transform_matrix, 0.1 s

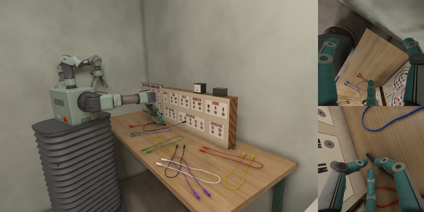R 588 -265 858, 12 -62 -78, -16 76 -63, 18, tips 0 -17 147, 14 8 147, -15 8 146. L 442 335 1151, 5 5 -100, 74 67 7, 142, tips 0 82 147, 71 -41 147, -71 -41 147. Base. Camera -491 -1162 1330, 74 63 -24, 63 -77 -6
right matrix: -0.980 -0.156 0.124 0.588 -0.199 0.761 -0.617 -0.265 0.002 -0.629 -0.777 0.858; gripper: 0.018; thumb: 0.000 -0.017 0.147; index: 0.014 0.008 0.147; middle: -0.015 0.008 0.146
left matrix: -0.671 0.740 0.048 0.442 0.742 0.669 0.050 0.335 0.005 0.069 -0.998 1.151; gripper: 0.142; thumb: 0.000 0.082 0.147; index: 0.071 -0.041 0.147; middle: -0.071 -0.041 0.147
base: 0.000 0.000 0.000

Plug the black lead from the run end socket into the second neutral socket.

right matrix: -0.979 -0.161 0.123 0.590 -0.203 0.761 -0.617 -0.275 0.006 -0.629 -0.778 0.841; thumb: 0.000 -0.018 0.147; index: 0.015 0.008 0.147; middle: -0.015 0.009 0.147
left matrix: -0.671 0.740 0.047 0.443 0.742 0.669 0.048 0.337 0.004 0.067 -0.998 1.150
